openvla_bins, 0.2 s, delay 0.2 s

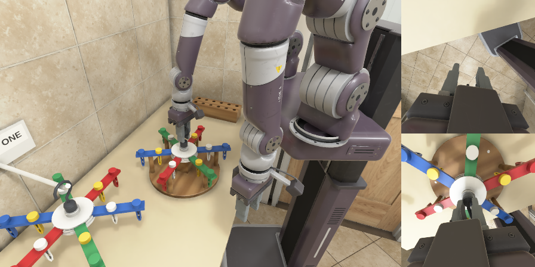R -63 12 860, 0 82 57, 61 -45 66, 18. L 115 186 579, 0 82 57, 72 -39 57, 38. Base. Camera 1465, 1 -83 -56

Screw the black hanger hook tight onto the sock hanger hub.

128 128 128 129 198 176 48 128 128 128 128 128 128 103 128 128 128
